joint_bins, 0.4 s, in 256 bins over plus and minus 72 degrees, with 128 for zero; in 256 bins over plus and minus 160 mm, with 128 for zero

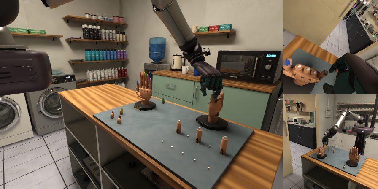R joints 20 73 32 54 106 -77 -58, 678 -191 160, 0 -5 -100, -13 -99 5, 18, tips 15 25 124, 15 71 125, 6 44 68, -10 41 60, -22 41 54. Torso joints 879. Base. Camera 92 -463 333, 61 74 -29, 77 -64 0

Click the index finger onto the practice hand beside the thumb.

142 110 125 173 98 171 118 43 128 129 128 128 127 128 128 127 130 128 127 133 128 128 130 128 128 128 128
